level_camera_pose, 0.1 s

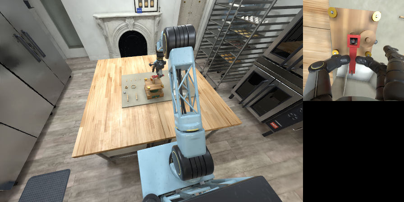R 71 641 870, -2 100 0, -26 -1 96, 12, tips 0 -20 159, 30 95 176, 0 15 160, -30 95 176. Base. Camera 1791, 0 77 64, 100 0 0
R518660468498600500474499596012t500500500i500500500m500500500r500500500 B500500500

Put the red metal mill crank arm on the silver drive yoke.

R518661467498600500474499596000t500509496m500486492
